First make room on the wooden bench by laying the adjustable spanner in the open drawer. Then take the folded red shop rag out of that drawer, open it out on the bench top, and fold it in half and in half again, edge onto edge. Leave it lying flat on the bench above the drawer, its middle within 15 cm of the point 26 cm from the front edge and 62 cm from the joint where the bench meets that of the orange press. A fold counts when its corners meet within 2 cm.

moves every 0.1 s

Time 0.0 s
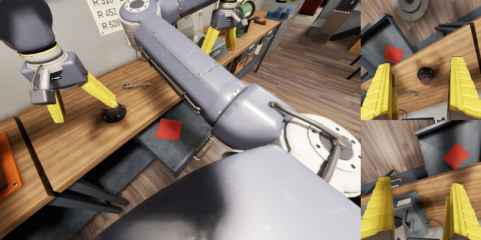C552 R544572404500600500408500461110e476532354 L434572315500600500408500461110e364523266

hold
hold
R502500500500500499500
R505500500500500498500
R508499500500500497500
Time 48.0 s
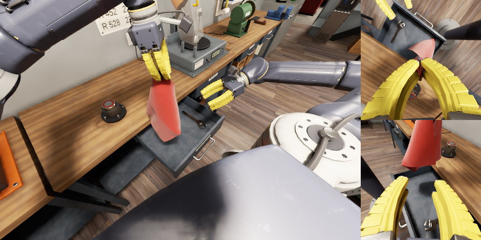C552 R530603356414544473470500595054e644552319 L488562342518598500496500400003e407533301

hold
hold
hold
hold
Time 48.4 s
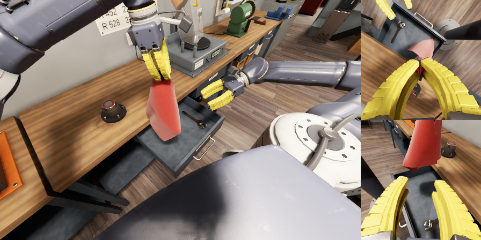C552 R530603356414544473470500595054e644552319 L488562342518598500496500400003e407533301

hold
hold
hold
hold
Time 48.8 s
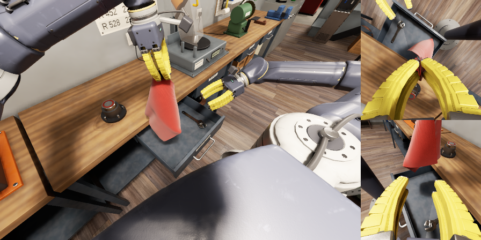C552 R530603356414544473470500595054e644552319 L488562342518598500496500400003e407533301

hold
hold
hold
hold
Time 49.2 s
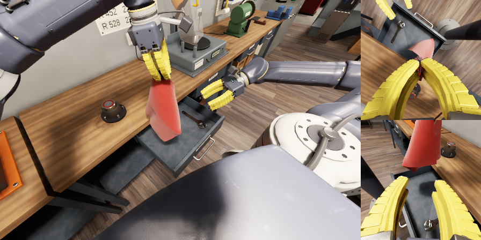C552 R530603356414544473470500595054e644552319 L488562342518598500496500400003e407533301

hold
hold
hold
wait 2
R497500504500495500500 L500500500500501500500
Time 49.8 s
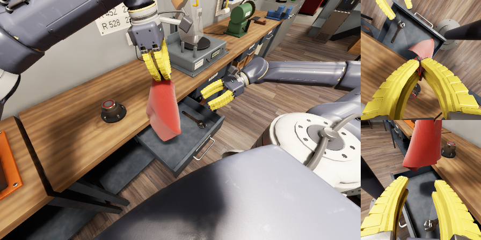C552 R530603356414544472469500595054e644552319 L488562342518598500496500400003e407533301

R493500508501490500500 L500500500500503500500
R488500512501486500500 L500500501500505500500
R486499513500483499500 L500500500500506500500
R484499514500482499500 L500500500500507500500
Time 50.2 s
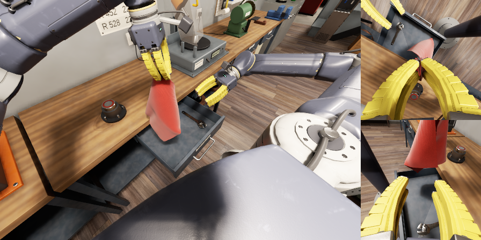C552 R525602361423544455450500586054e636553332 L488562342518598498488500401003e407534302

R484499514501482499500 L499500500500508500500
R484499512501482499500 L500500500500509500500
R483499509500481499500 L500500500500509501500
R482500506500481500500 L500500500500509500500e505507503
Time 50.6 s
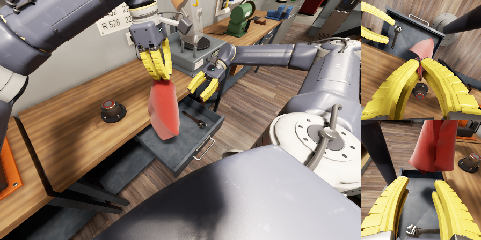C552 R518602365438545436428500570054e622553349 L488562342517598496476500403003e409535302

R482500504501481500500e461497533 L500500500500509500500e505510503
R482500501501482499500e460495530 L500500499500509500500e506511504
R481500499501482499500 L500500500500509500500e507511504
R481501496501481500500 L500500500500508500500e507512504
